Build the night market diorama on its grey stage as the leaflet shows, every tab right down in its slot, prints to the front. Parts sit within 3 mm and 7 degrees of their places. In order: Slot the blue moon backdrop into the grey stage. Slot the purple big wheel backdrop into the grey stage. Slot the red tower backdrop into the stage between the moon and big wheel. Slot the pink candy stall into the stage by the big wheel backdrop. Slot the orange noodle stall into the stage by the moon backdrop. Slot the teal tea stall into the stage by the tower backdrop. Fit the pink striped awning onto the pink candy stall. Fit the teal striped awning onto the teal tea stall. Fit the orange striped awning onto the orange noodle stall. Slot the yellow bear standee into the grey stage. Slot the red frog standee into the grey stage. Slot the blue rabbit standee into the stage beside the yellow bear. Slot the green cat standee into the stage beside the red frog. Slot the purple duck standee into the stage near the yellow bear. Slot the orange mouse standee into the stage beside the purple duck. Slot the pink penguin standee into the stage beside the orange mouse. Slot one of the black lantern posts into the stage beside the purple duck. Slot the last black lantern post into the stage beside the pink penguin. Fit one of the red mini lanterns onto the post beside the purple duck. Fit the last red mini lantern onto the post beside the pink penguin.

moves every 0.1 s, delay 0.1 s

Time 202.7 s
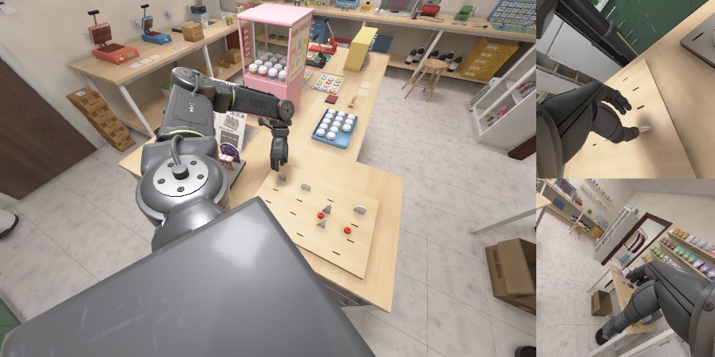C554 R637541217532592521577461550081t513490603i518589604m503590605r489590602l476588586e575531130 L509636368517598503526492596030t512482605i520440605m506439605r492466555l482467550e457557353 E557554

L511516495498519489500
L509512495499513492500
L505508496500508495500
hold
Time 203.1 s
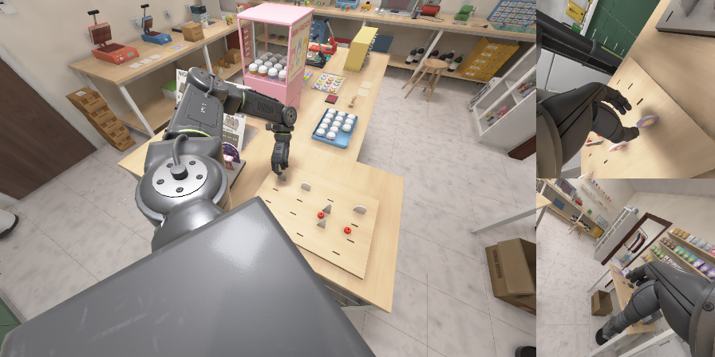C554 R637541217532592521577461550081t513490603i518589604m503590605r489590602l476588586e575531129 L513641366529596495545491589030t512482605i520440605m506439605r492466555l482467550e462558354 E557554

hold
L500500499
hold
hold
L500504499t500495500i500504500m500505500
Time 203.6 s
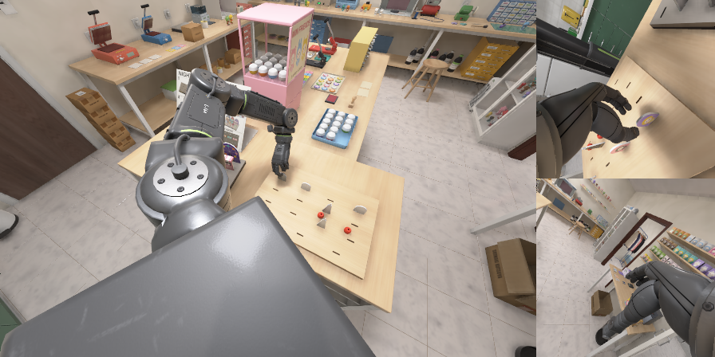C554 R637541217532592521577461550081t513490603i518589604m503590605r489590602l476588586e575531129 L514642366530595494547490588030t512482605i520440605m506439605r492466555l482467550e462558354 E557554

L500510499
L499516499t500495500i500504500m500505500
L499519499t500495500i500504500m500505500
L499518499t500496500i500504500m500505500
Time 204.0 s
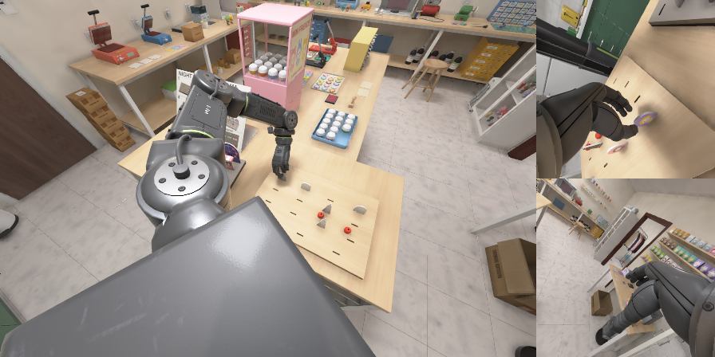C554 R637541217532592521577461550081t513490603i518589604m503590605r489590602l476588586e575531130 L514646366530595494547490588020t512477605i520444605m506444605r492466555l482467550e464560354 E557554

L499515499t500495500i500504500m500505500
L499511499t500495500i500504500m500506500
Lt500495500i500504500m500506500
L499503500t500495500i500504500m500506500
